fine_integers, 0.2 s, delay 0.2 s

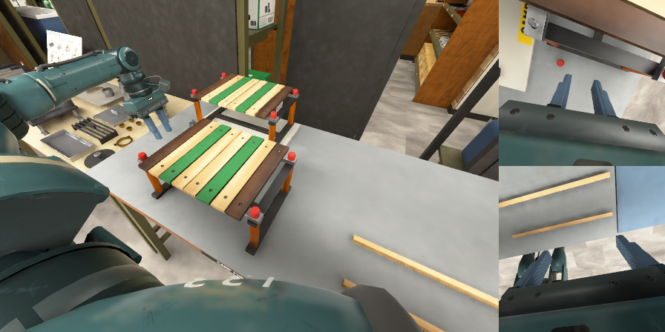R 329 -378 261, 0 0 -100, 0 -100 0, 110. L 426 540 143, 1 -25 -97, -100 -9 1, 35. Base. Head 30 45. Camera 100 41 514, 62 35 -70, 49 -87 0
32942,-37791,26055,31410,-15,15,11000,42551,53983,14274,21773,-19914,2710,3490,0,0,0,5165,7803

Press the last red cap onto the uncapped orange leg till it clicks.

32915,-37804,25972,31413,-16,1,11000,47821,53329,10407,22151,-19643,2833,3490,3,-26,-1,5160,7803
